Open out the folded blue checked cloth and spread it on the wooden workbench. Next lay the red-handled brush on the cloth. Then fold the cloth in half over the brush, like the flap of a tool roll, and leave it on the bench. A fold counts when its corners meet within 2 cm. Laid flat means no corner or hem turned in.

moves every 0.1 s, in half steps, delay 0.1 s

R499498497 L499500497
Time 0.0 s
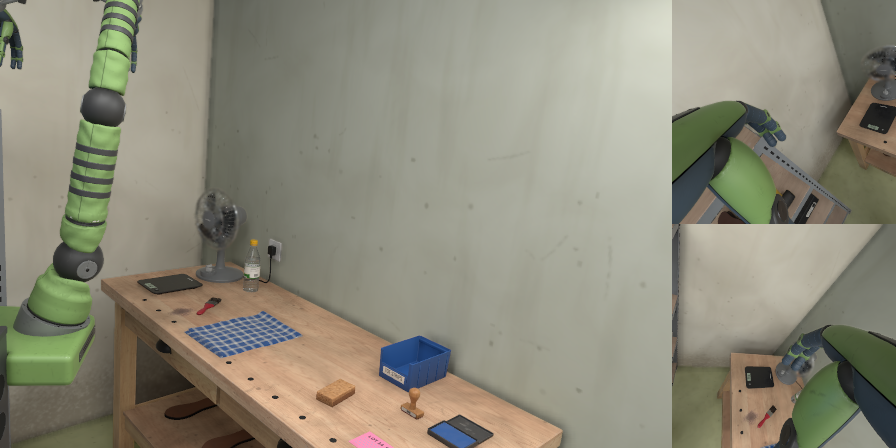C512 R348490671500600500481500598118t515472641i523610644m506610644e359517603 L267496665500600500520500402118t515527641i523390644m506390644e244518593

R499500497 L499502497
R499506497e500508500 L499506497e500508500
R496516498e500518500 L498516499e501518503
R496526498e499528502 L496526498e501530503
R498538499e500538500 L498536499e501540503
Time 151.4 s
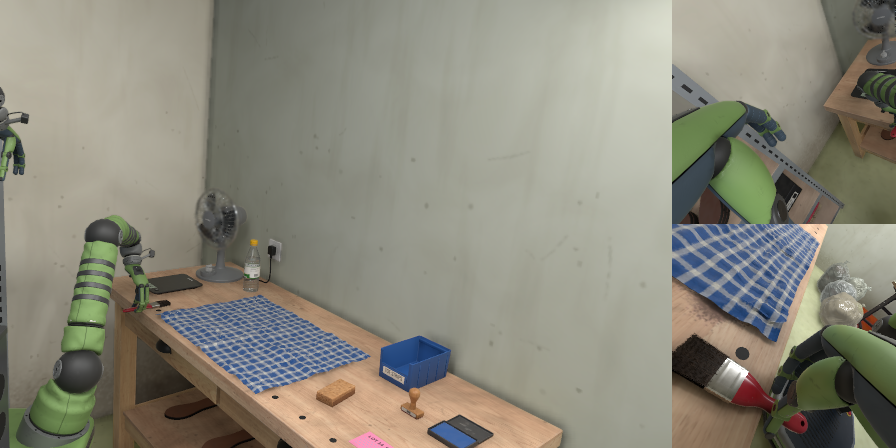C512 R338699734488599501564509424028t515519647i523562644m506563644e337614662 L267575665500600500520500402118t515527641i523390644m506390644e244597593

hold
hold
hold
Rt500505500i500495500m500495500
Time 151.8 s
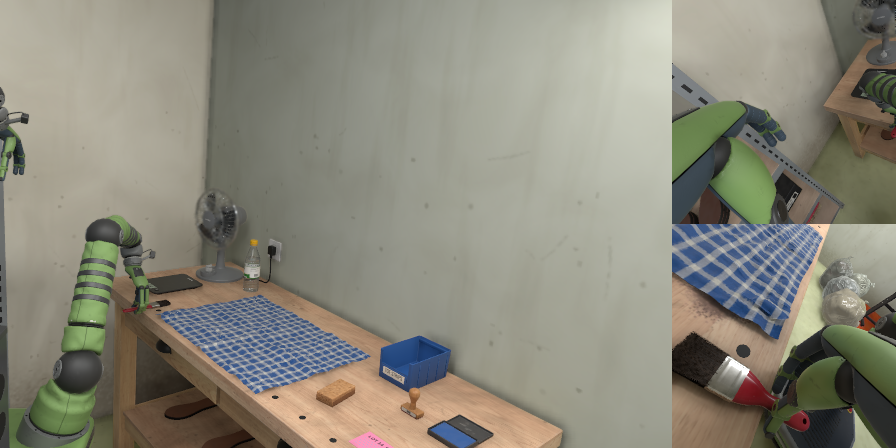C512 R338700734487599501564510424028t515519647i523562644m506563644e337614662 L267575665500600500520500402118t515527641i523390644m506390644e244597593

hold
Rt500505500i500495500m500495500
Rt500499500i500495500m500500499
Rt500501500i500499499m500499499
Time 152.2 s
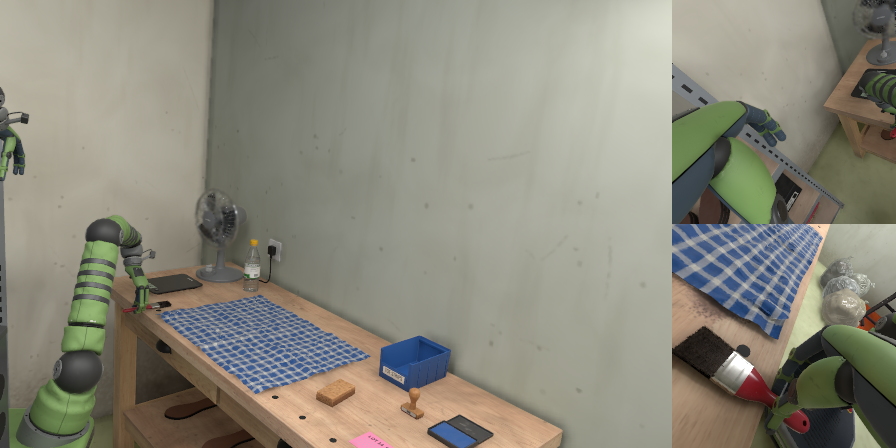C512 R338700734487599501564510424021t515522647i523557644m506559644e337614662 L267575665500600500520500402118t515527641i523390644m506390644e244597593

Rt500507500i499497498m500497498
Rt500513500i499496498m500496499
Rt500514500i499494498m500496499
Rt500508500i500496499
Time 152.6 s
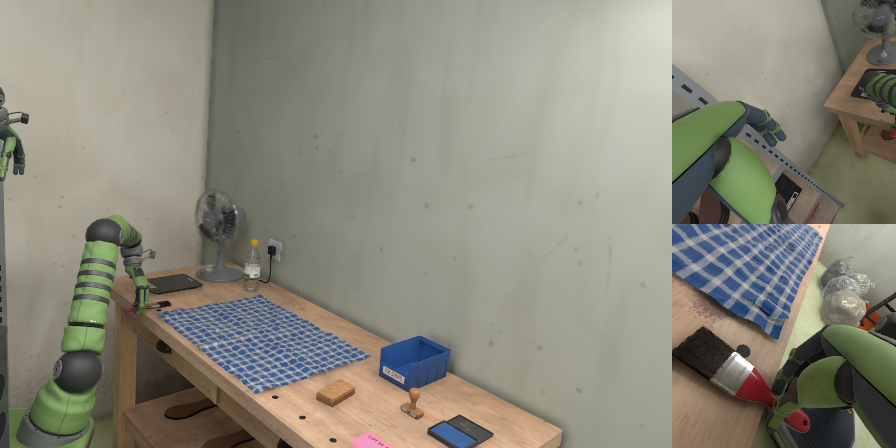C512 R338700734487599501564510424018t515525647i523557643m506559644e337614662 L267575665500600500520500402118t515527641i523390644m506390644e244597593

hold
Rt501507500
hold
hold
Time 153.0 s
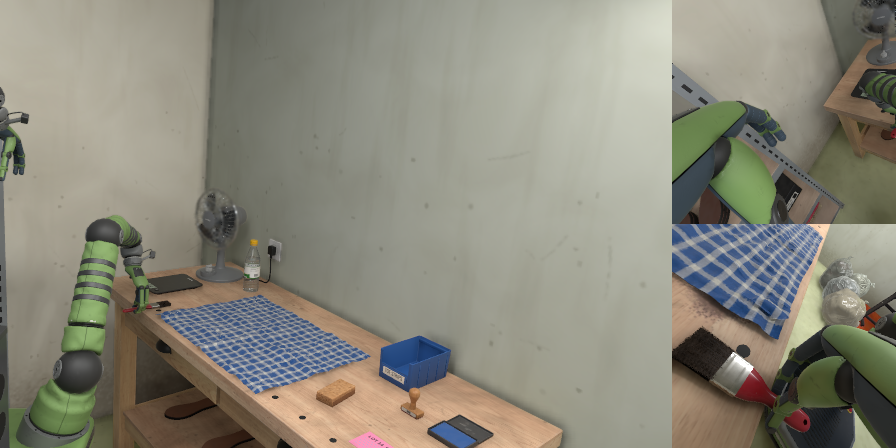C512 R338700734487599501564510424018t515524646i523557644m506558644e337614662 L267575665500600500520500402118t515527641i523390644m506390644e244597593

R501490498
R504480502503498499500
R517462510503486499500
R537446521500474500500
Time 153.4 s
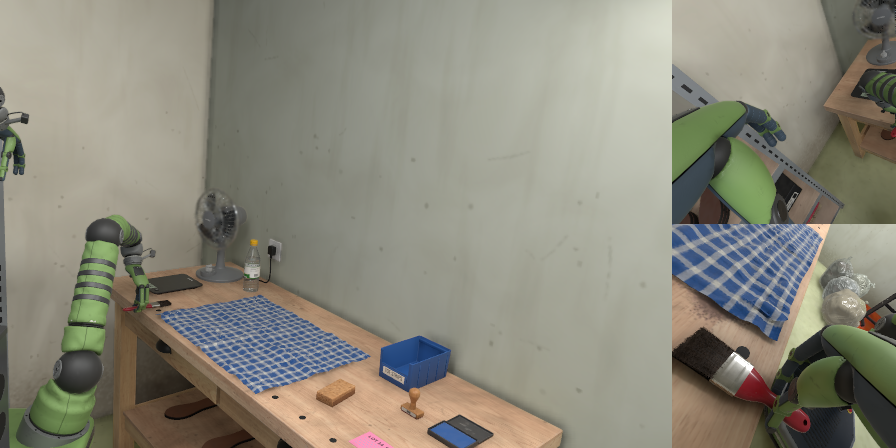C512 R339697735487599502565510425018t515524647i523557644m506558644e338614661 L267575665500600500520500402118t515527641i523390644m506390644e244597593

R563440535500462500500
R586442542500454500500
R600452531500452500500
R605464509500450500500
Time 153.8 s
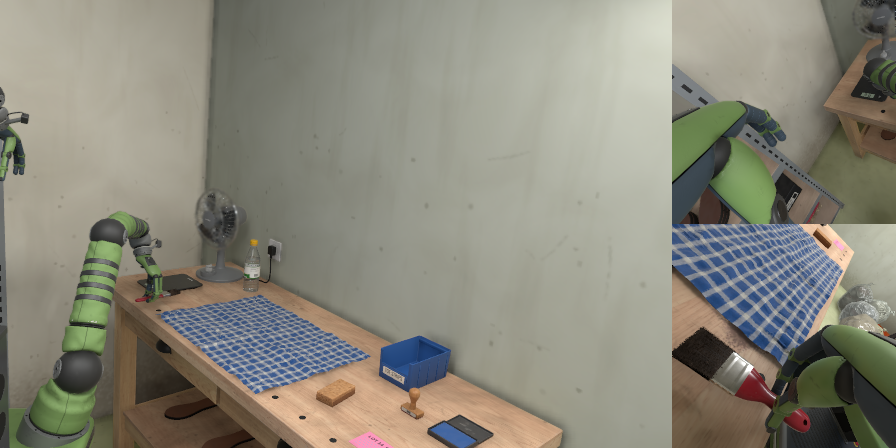C512 R351688740486599498581510442018t515524647i523557644m506558644e342614662 L267575665500600500520500402118t515527641i523390644m506390644e244597593

R606476477501450498500t501509500i499495498
R606488448501450498500t501507500i499496498
R603494430503450499500
R604498419502450501500t501509500i499495498
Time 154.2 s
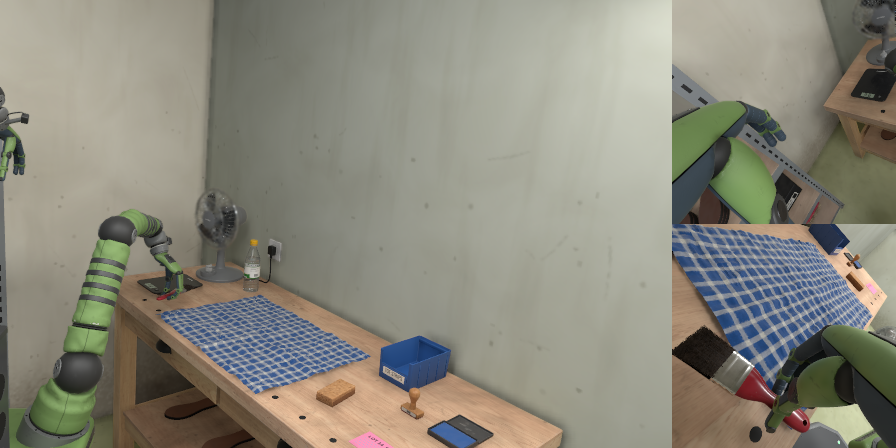C512 R369686735488599495594510467018t516524647i523557643m506558644e353607651 L267575665500600499520500402118t515527641i523390644m506390644e244597593

R603500416500450500500t500510500m500495498
R603500416501450498500t500511500i499494498
R603500416501450498500
R603500416501450498500
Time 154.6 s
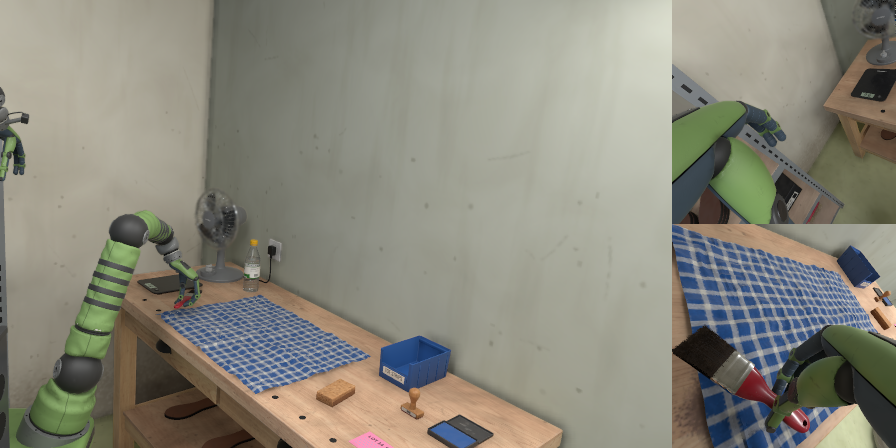C512 R386686721490599492599510495018t515524647i523557643m506558644e368602633 L267575665500600499520499402118t515527641i523390644m506390644e244597593

R603500414500450500500
R603500414500450500500
R603498414500450500500
R603498416501450498500
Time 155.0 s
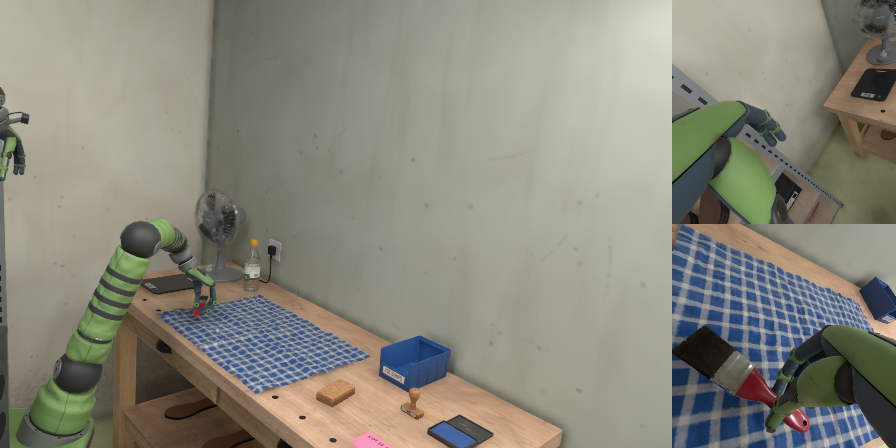C512 R403686707492599489597510524018t515524647i523557643m506558644e383603613 L267575665500600499520499402118t515527641i523390644m506390644e244597593

R603500416501450498500
R601502416500452500500
R595516419500458500500
R585530426500466500500
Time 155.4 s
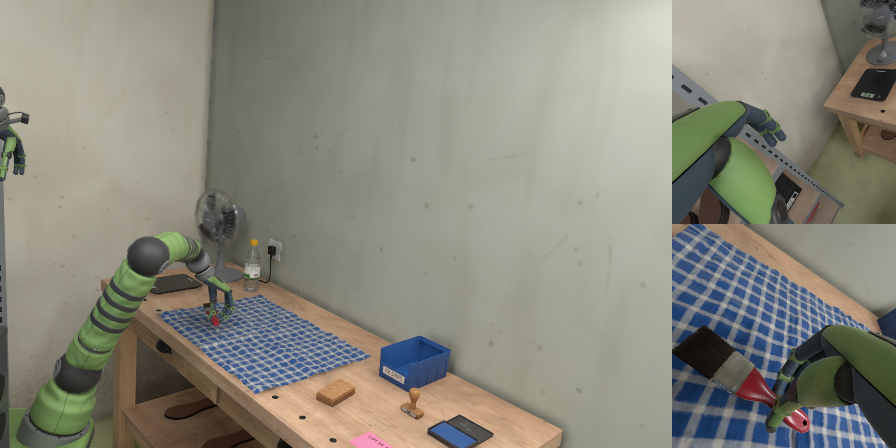C512 R420687694495599487587510549018t515524647i523557643m506558644e393609593 L267575665500600499520500402118t515527641i523390644m506390644e244597593

R563542441500478500500
R544546456t501509500i500496499
R526544470t501507500i500497499m500496498
R516534479
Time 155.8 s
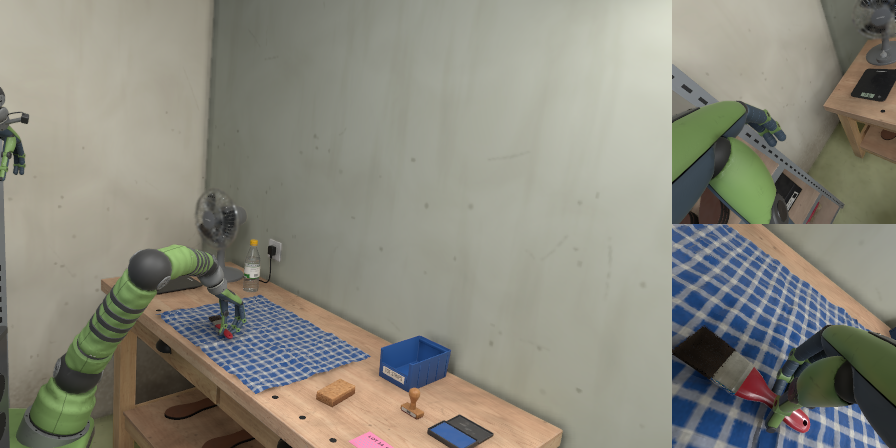C512 R429694685496599487581510557018t516524647i523557643m506558644e396612585 L267575665500600500520500402118t515527641i523390644m506390644e244597593

R510522487t500507500
hold
hold
Rt499508500i499495498m500496499
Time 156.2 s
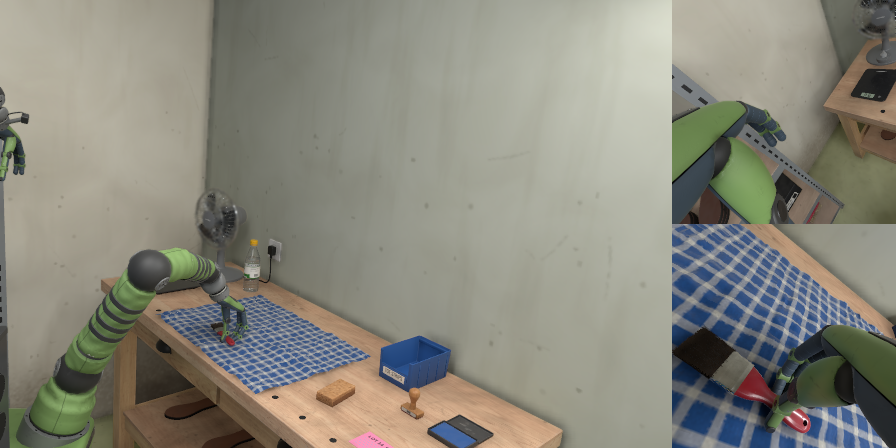C512 R431697684497599487581510557018t516524647i523557643m506558643e396612585 L267575665500600500520500402118t515527641i523390644m506390644e244597593

hold
hold
R497500501493500495500
R497500501489500491500
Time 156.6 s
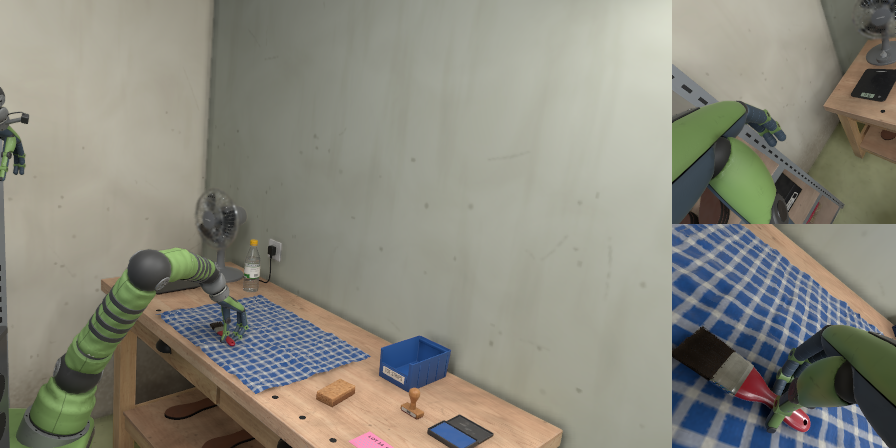C512 R431698684497599486582510557018t515524646i523557643m507558644e396611585 L267575665500600500520500402118t515527641i523390644m506390644e244597593

R497500503
R497498501493500495500
Ri500497500m500497500
Rt501505500
